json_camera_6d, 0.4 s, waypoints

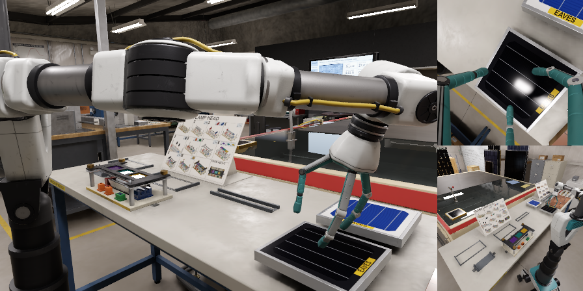R 209 161 610, -23 88 41, 68 44 -58, 99, tips 0 -56 200, 49 28 199, -49 28 199. Base. Camera 374, -2 -98 -18
{"arm": {"position": [0.209, 0.161, 0.610], "rotation": [0.693, -0.147, 0.705, 0.684, 0.443, -0.580], "gripper": 0.099, "thumb": [0.000, -0.056, 0.200], "index": [0.049, 0.028, 0.199], "middle": [-0.049, 0.028, 0.199]}, "base": [0.000, 0.000, 0.000]}

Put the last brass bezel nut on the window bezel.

{"arm": {"position": [0.209, 0.161, 0.610], "rotation": [0.694, -0.146, 0.705, 0.683, 0.441, -0.581], "gripper": 0.100, "thumb": [0.000, -0.056, 0.200], "index": [0.049, 0.028, 0.199], "middle": [-0.049, 0.028, 0.199]}, "base": [0.037, -0.074, -0.002]}
